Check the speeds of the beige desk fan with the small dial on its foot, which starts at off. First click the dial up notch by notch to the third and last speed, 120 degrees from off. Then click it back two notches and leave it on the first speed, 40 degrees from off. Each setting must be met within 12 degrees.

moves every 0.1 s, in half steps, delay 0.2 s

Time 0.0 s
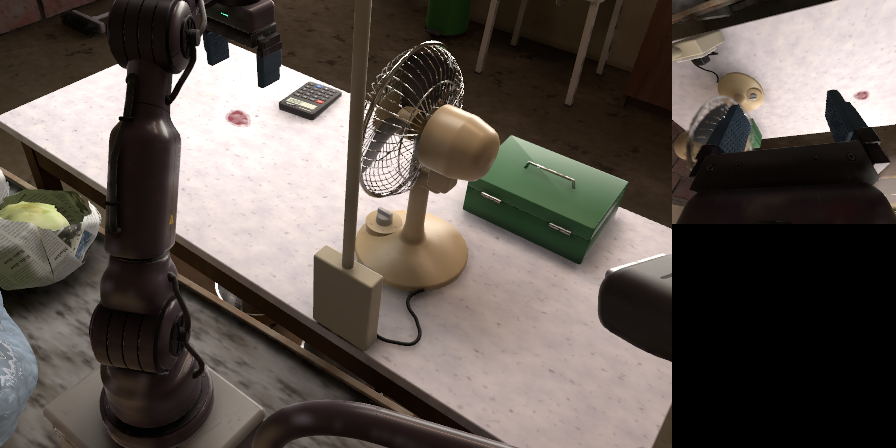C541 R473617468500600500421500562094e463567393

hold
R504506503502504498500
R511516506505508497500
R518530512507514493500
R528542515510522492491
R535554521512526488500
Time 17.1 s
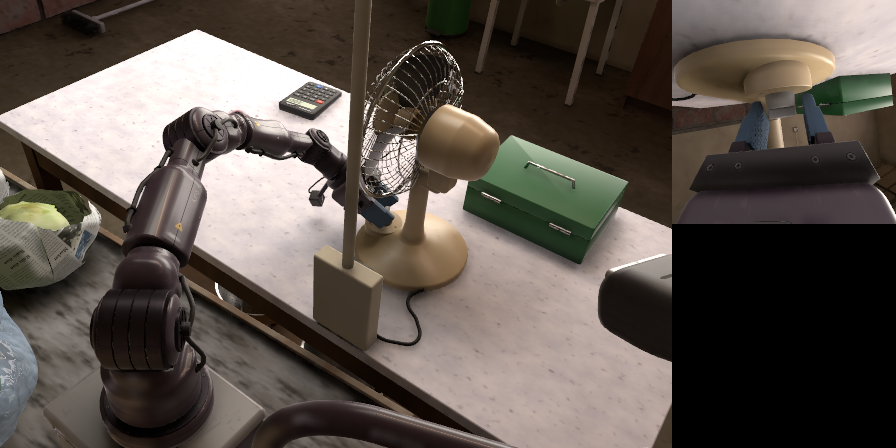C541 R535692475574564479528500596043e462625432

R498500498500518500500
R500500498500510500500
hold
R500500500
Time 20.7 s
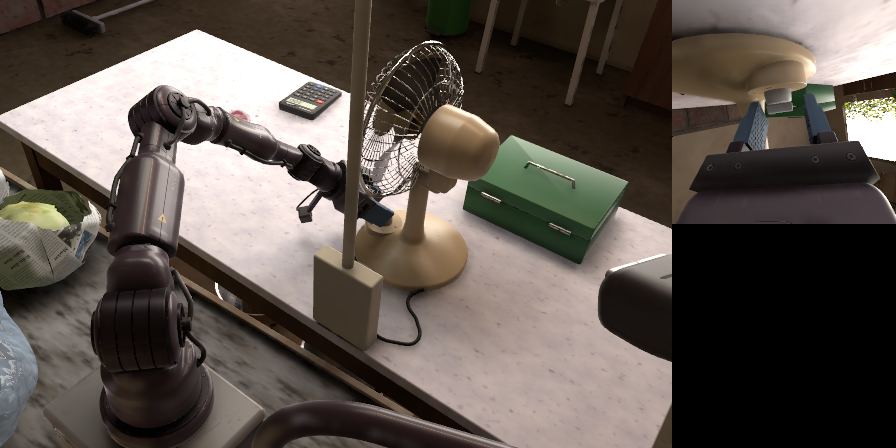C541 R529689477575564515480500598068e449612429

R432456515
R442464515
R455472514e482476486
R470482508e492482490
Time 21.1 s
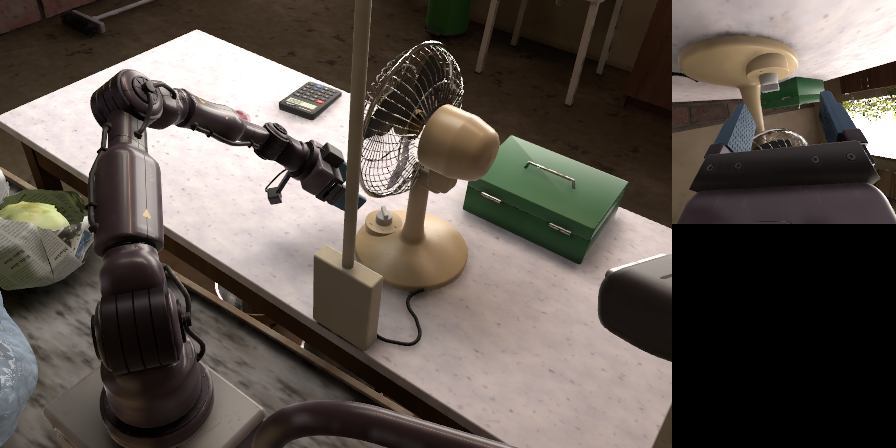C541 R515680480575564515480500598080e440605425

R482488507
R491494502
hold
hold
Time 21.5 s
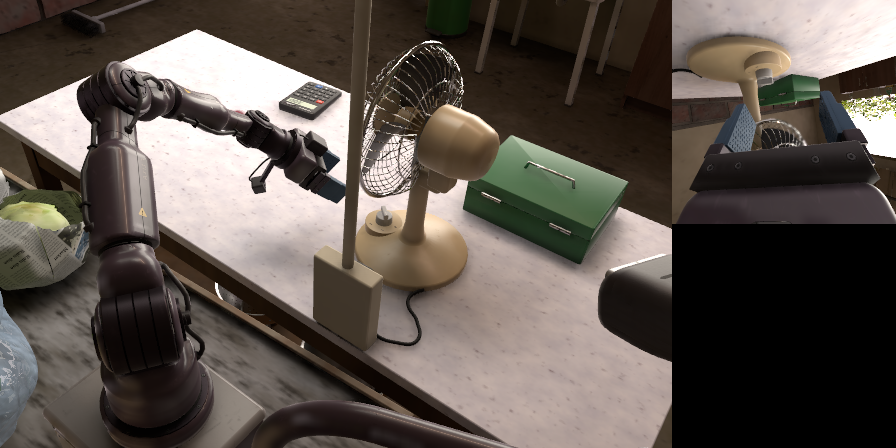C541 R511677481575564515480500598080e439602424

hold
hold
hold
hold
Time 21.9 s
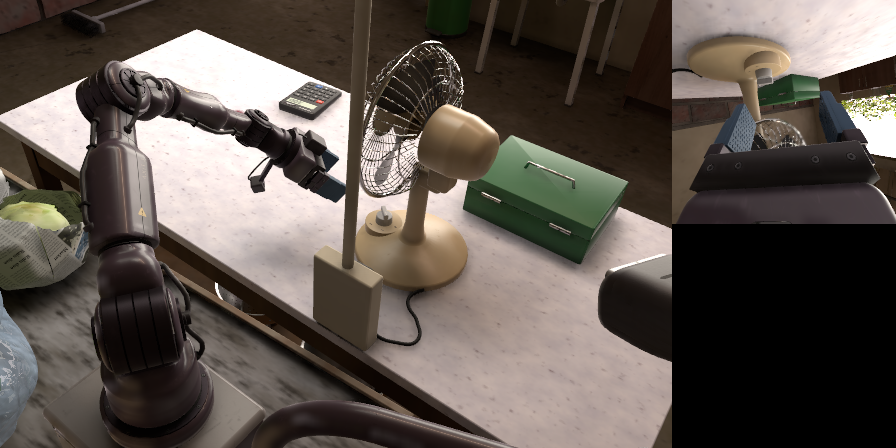C541 R511677481575564515480500598080e439602424

hold
hold
hold
hold
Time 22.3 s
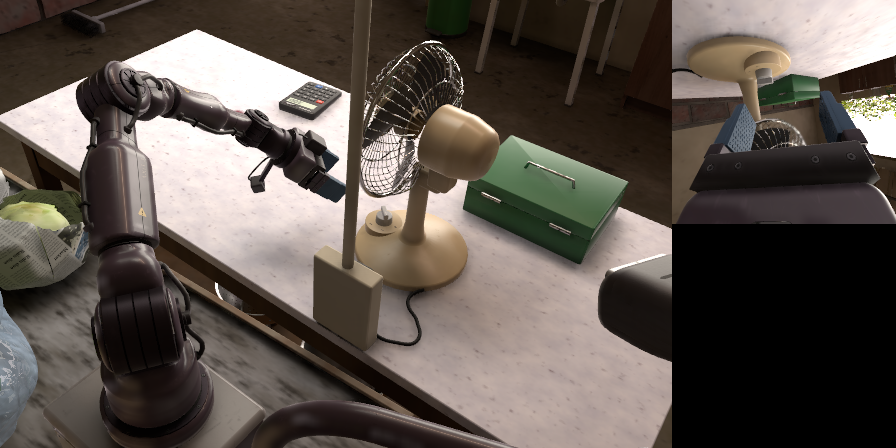C541 R511677481575564515480500598080e439602424

hold
hold
hold
hold
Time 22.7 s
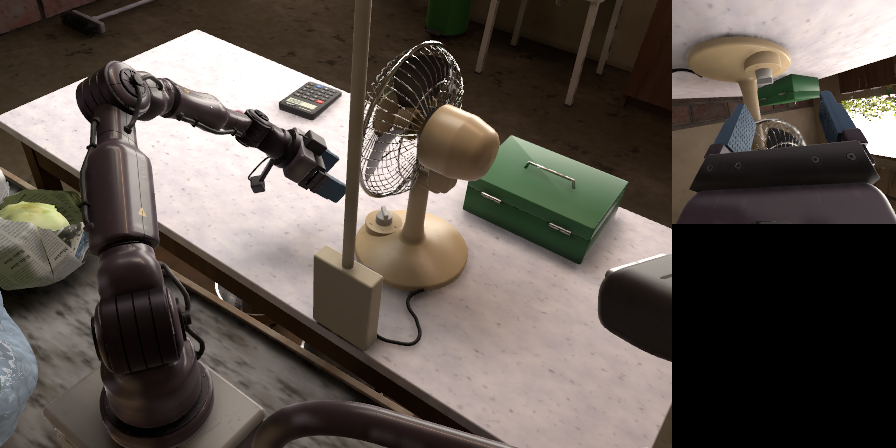C541 R511677481575564515480500598080e439602424

hold
hold
hold
hold
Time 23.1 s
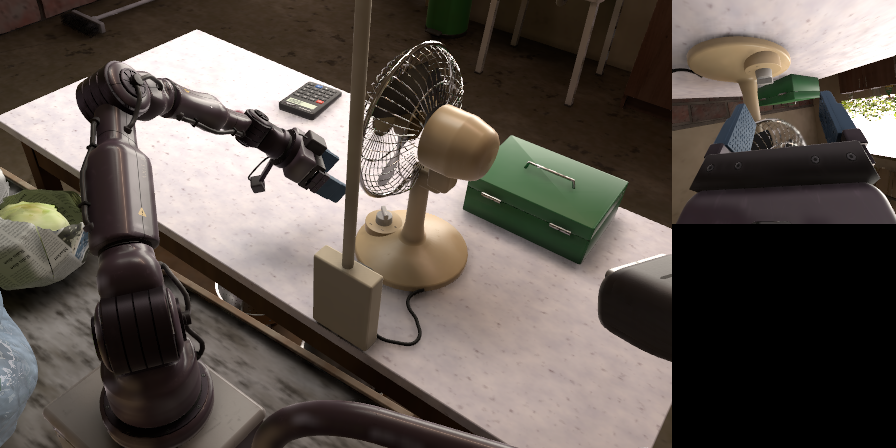C541 R511677481575564515480500598080e439602424

hold
hold
hold
hold
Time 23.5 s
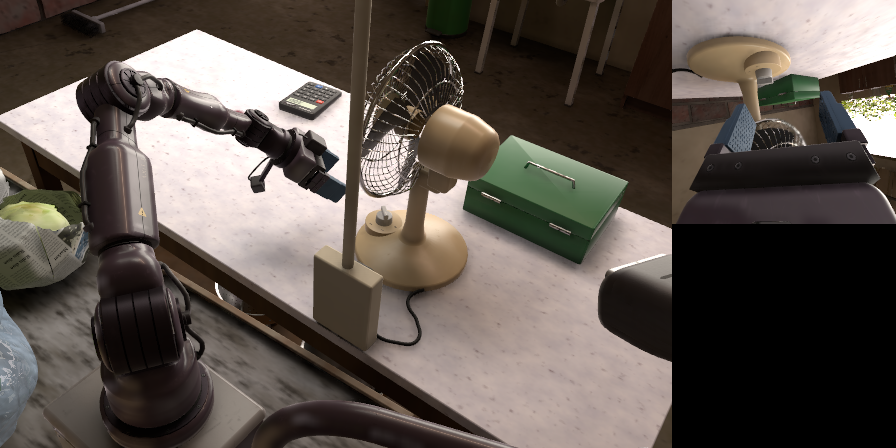C541 R511677481575564515480500598080e439602424

hold
hold
hold
hold
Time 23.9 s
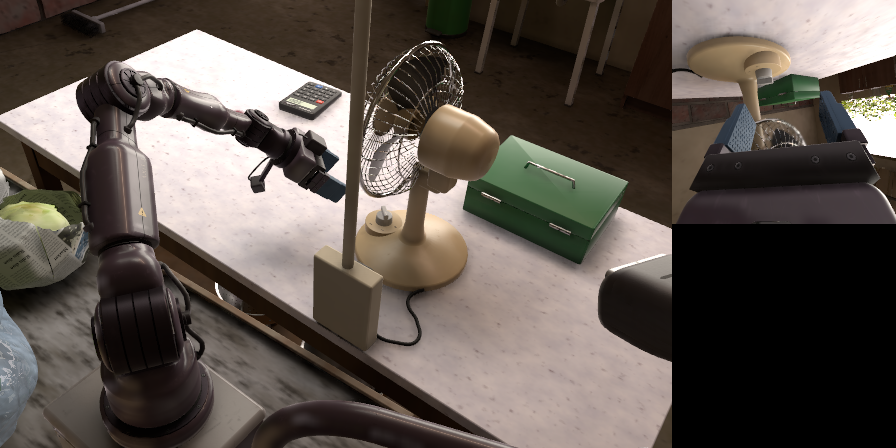C541 R511677481575564515480500598080e439602424

hold
hold
hold
hold
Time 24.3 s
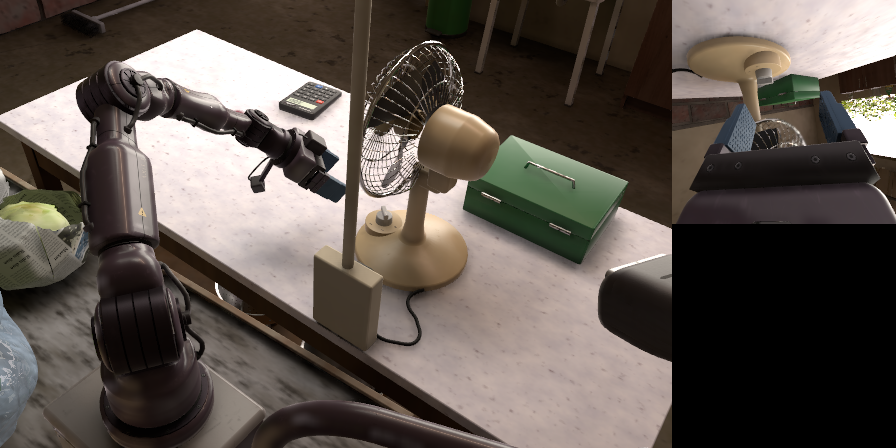C541 R511677481575564515480500598080e439602424

hold
hold
hold
hold
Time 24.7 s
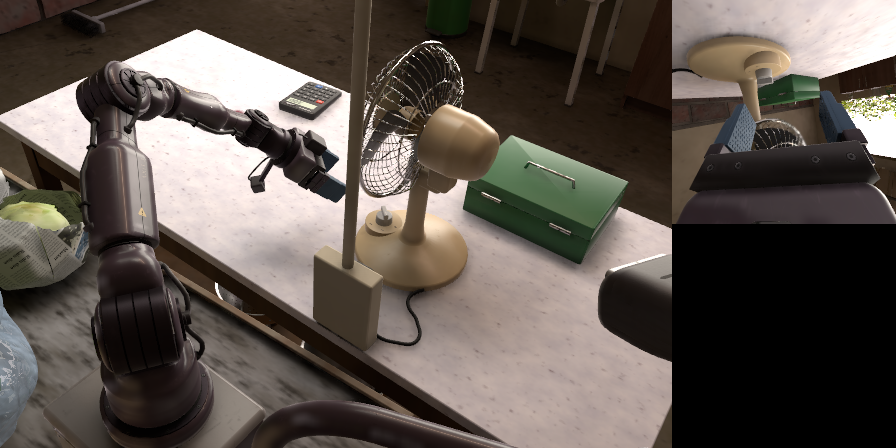C541 R511677481575564515480500598080e439602424

hold
hold
hold
hold
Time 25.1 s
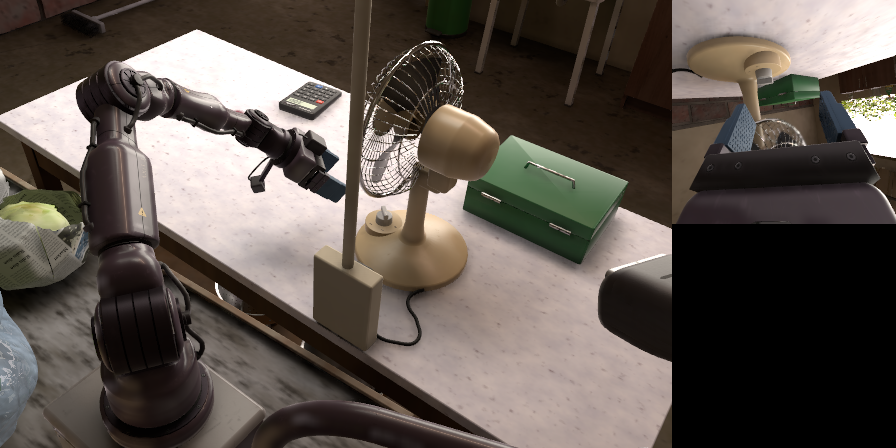C541 R511677481575564515480500598080e439602424

hold
hold
hold
hold
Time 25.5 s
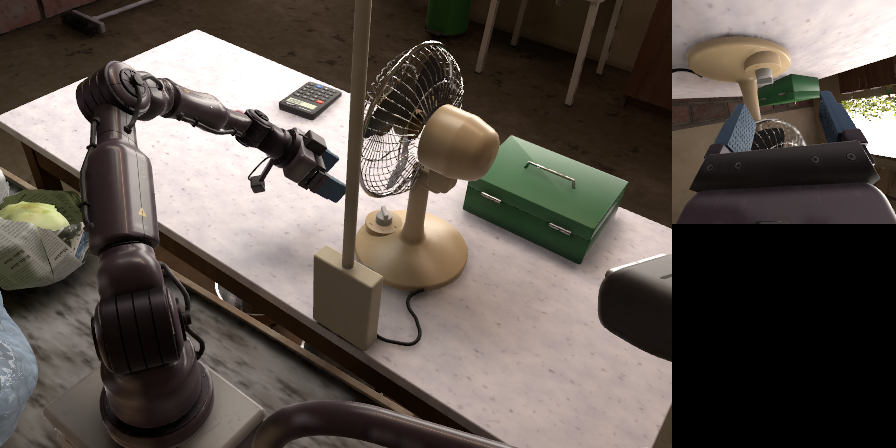C541 R511677481575564515480500598080e439602424

hold
hold
hold
hold
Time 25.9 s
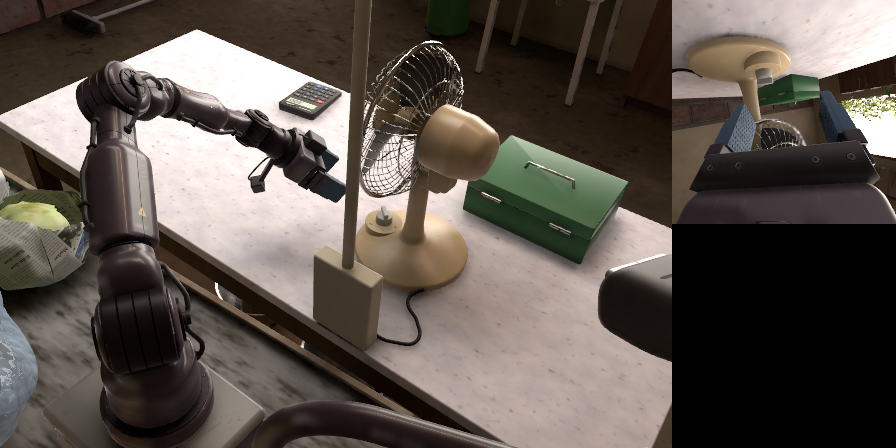C541 R511677481575564515480500598080e439602424

hold
hold
hold
hold
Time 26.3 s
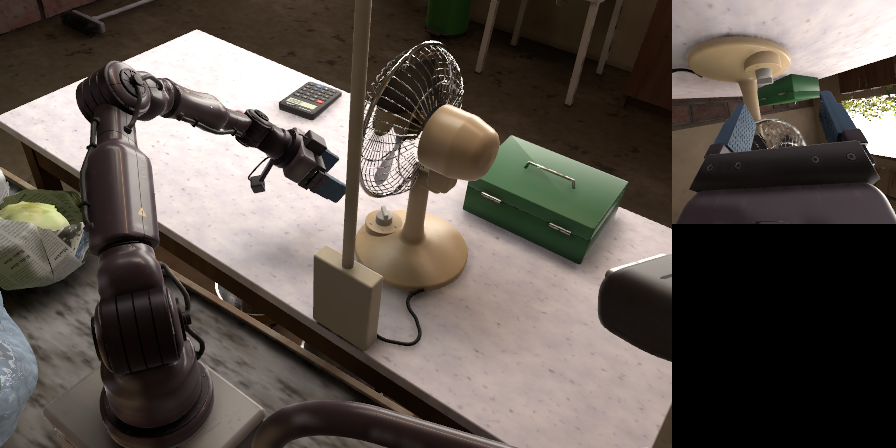C541 R511677481575564515480500598080e439602424

hold
hold
hold
hold
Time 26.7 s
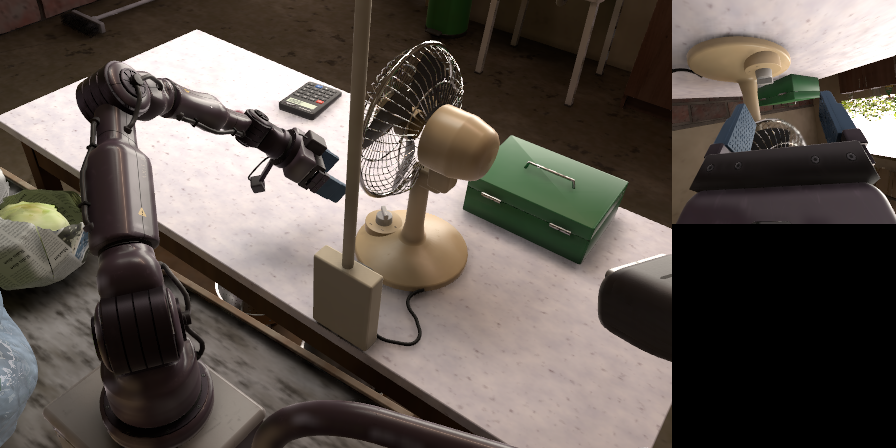C541 R511677481575564515480500598080e439602424

hold
hold
hold
hold
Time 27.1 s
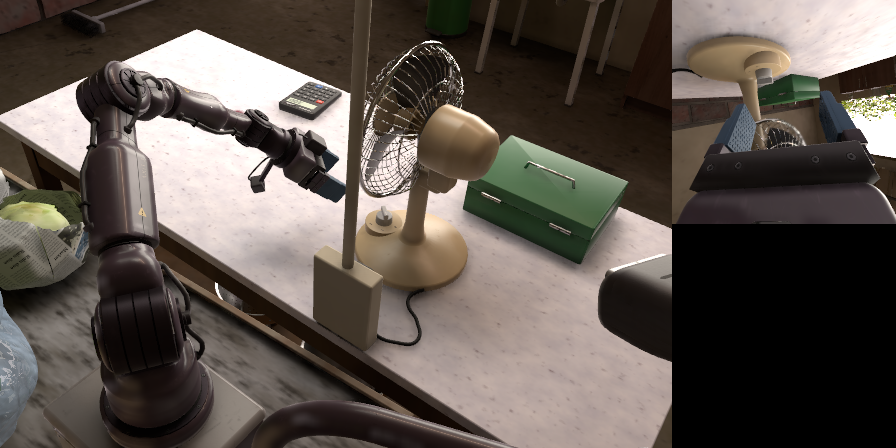C541 R511677481575564515480500598080e439602424

hold
hold
hold
hold
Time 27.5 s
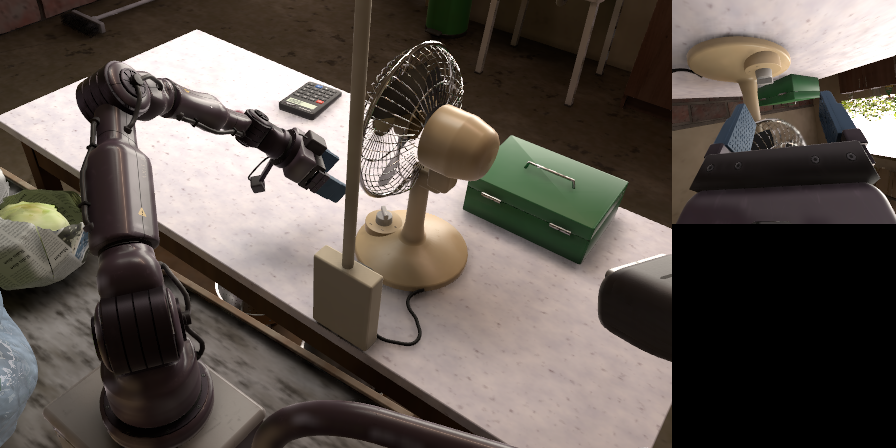C541 R511677481575564515480500598080e439602424

hold
hold
hold
hold
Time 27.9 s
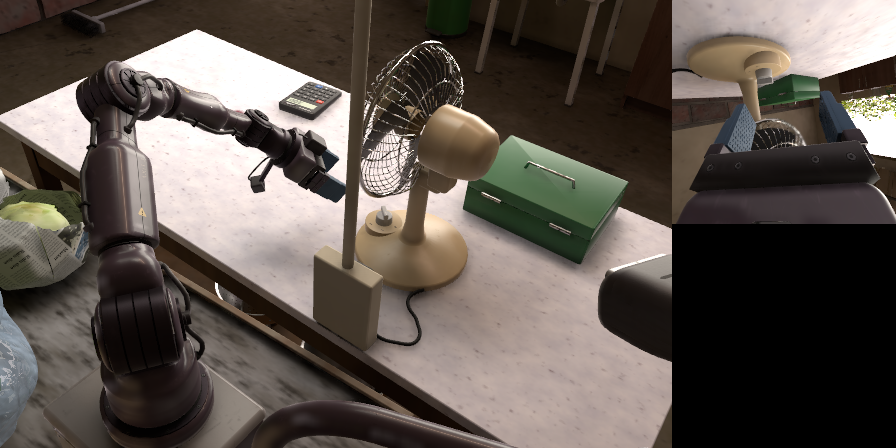C541 R511677481575564515480500598080e439602424

done
